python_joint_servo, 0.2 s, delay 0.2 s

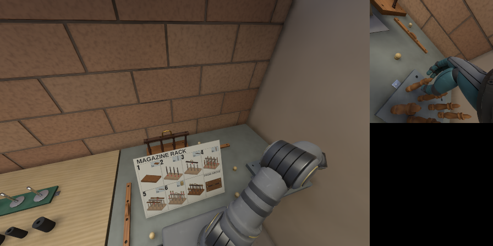R joints 63 30 -16 95 57 61 -109, 278 -406 139, 5 0 -100, 100 1 5, 27, tips 13 20 104, 20 59 105, 5 59 105. Torso joints 574. Base. Camera 22 134 720, 76 -22 -61, -28 -96 0
arm.servo_j([1.100, 0.520, -0.286, 1.663, 0.987, 1.060, -1.897])
arm.gripper.move(0.027)
arm.move_thumb(0.013, 0.020, 0.104)
arm.move_index(0.020, 0.059, 0.105)
arm.move_middle(0.005, 0.059, 0.105)
torso.move(0.574)
base.move(0.000, 0.000, 0.000)

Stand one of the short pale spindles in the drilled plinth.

arm.servo_j([1.109, 0.551, -0.274, 1.673, 1.011, 1.034, -1.936])
arm.gripper.move(0.020)
arm.move_thumb(0.013, 0.025, 0.104)
arm.move_index(0.020, 0.057, 0.105)
arm.move_middle(0.005, 0.057, 0.105)
